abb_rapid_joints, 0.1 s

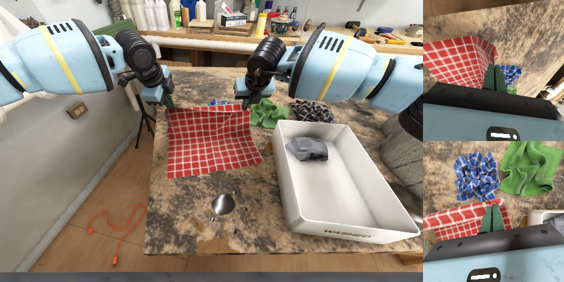R joints 123 24 -98 78 -104 71 -126, 672 -125 156, 46 1 -89, 7 -100 2, 2. L joints 127 29 -102 79 91 -67 130, 654 145 165, 35 -14 -93, 91 -17 37, 2. Torso joints 426. Base. Head 0 47. Camera 184 0 484, 68 0 -73, 0 -100 0
T_ROB_R: MoveAbsJ [123.0,23.7,-97.9,78.4,-104.0,71.3,-126.4], vmax, fine, tool0;
T_ROB_R: g_MoveTo 2.0;
T_ROB_L: MoveAbsJ [127.5,28.7,-102.3,79.4,91.2,-66.9,130.4], vmax, fine, tool0;
T_ROB_L: g_MoveTo 1.8;
Set_torso [425.7];
Set_base [0.0,0.0,0.0];
Set_head [0.0,47.0];

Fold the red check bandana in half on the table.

T_ROB_R: MoveAbsJ [123.6,25.1,-98.2,82.2,-104.1,72.7,-125.0], vmax, fine, tool0;
T_ROB_R: g_MoveTo 0.0;
T_ROB_L: MoveAbsJ [128.2,30.8,-102.4,85.6,89.9,-67.3,134.7], vmax, fine, tool0;
T_ROB_L: g_MoveTo 1.6;
Set_base [-0.1,0.0,0.0];
Set_head [0.0,47.2];
